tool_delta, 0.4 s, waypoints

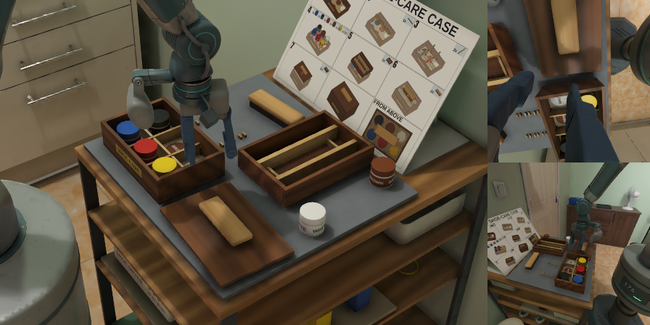R -84 924 1136, -1 100 1, -99 -1 -15, 56. Base. Camera 1035, 0 64 77, 100 0 0

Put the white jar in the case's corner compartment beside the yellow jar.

R593359505501501488500
